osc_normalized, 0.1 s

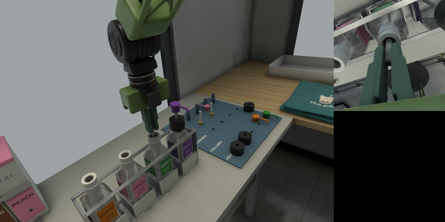R 848 138 196, 0 0 -100, 17 -98 0, 8. Base. Camera 423 266 500, 80 -34 -49, -45 -89 -13

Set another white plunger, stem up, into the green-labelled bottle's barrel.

[0.000, 0.000, 0.000, 0.000, 0.000, 0.000, 0.58, 0.000, 0.000, 0.000]
